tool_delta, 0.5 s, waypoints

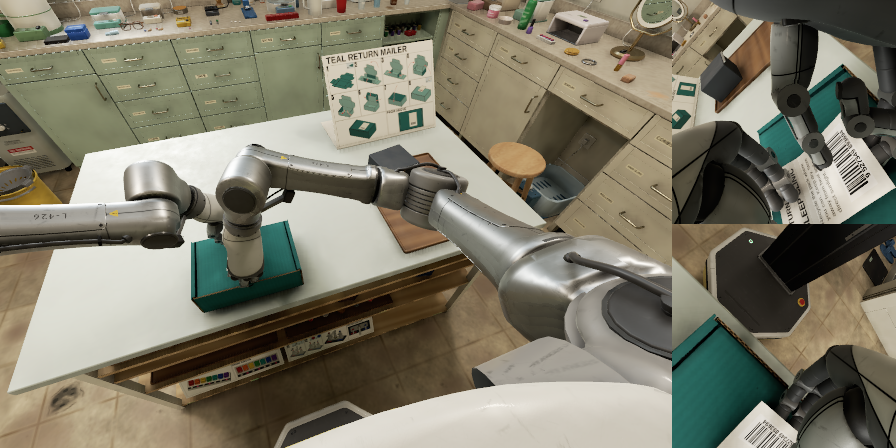R -202 546 339, -43 80 42, 16 53 -83, 25, tips 15 31 134, 23 75 134, 5 69 135, -11 43 68. L -245 554 407, -19 98 9, -87 -12 -47, 25, tips 15 -29 134, 25 -69 135, 6 -71 135, -11 -72 131. Base. Head -19 51. Camera 1449, 0 78 63, 100 0 0

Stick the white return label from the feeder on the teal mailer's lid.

R499501498500500500499t500500500i502496501m502502500r500501503 L502502509498500500508t500500500i502483503m500500500r500500500 B500500500
